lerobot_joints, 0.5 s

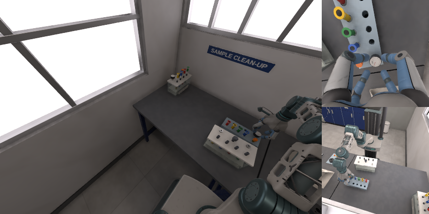R joints 19 -20 41 76 0 64 59, 688 -48 97, 0 0 -100, 52 -85 0, 50, tips 0 -35 158, 34 0 158, 0 35 157, -35 0 158. Torso joints 584. Base. Camera -2 215 733, 49 44 -76, 67 -74 0
{"j1.pos": 18.9, "j2.pos": -19.6, "j3.pos": 40.6, "j4.pos": 75.5, "j5.pos": 0.2, "j6.pos": 64.0, "j7.pos": 59.1, "grip.pos": 31, "thumb_x.pos": 0.0, "thumb_y.pos": -34.7, "thumb_z.pos": 157.7, "index_x.pos": 34.4, "index_y.pos": 0.0, "index_z.pos": 157.8, "middle_x.pos": 0.0, "middle_y.pos": 34.7, "middle_z.pos": 157.3, "ring_x.pos": -34.9, "ring_y.pos": 0.0, "ring_z.pos": 157.8, "t1.pos": 584.4, "forward.pos": 0.0, "left.pos": 0.0, "turn_left.pos": 0.0}

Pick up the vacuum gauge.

{"j1.pos": 18.9, "j2.pos": -19.6, "j3.pos": 41.5, "j4.pos": 75.9, "j5.pos": 0.1, "j6.pos": 62.8, "j7.pos": 59.1, "grip.pos": 32, "thumb_x.pos": 0.0, "thumb_y.pos": -34.4, "thumb_z.pos": 157.3, "index_x.pos": 34.3, "index_y.pos": 0.0, "index_z.pos": 157.8, "middle_x.pos": 0.0, "middle_y.pos": 35.2, "middle_z.pos": 157.2, "ring_x.pos": -34.8, "ring_y.pos": 0.0, "ring_z.pos": 157.8, "t1.pos": 584.4, "forward.pos": 0.0, "left.pos": 0.0, "turn_left.pos": 0.0}
